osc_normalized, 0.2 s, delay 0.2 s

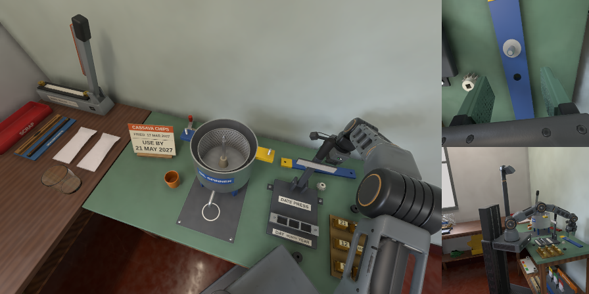R 546 332 75, -16 13 -98, 70 72 -2, 62. Base. Head 57 55. Camera -21 227 728, 31 48 -82, 84 -55 0

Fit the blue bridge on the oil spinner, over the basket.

[0.002, -0.012, -0.151, 0.000, -0.017, -0.014, -0.31, 0.000, 0.000, 0.000, 0.000, 0.000]
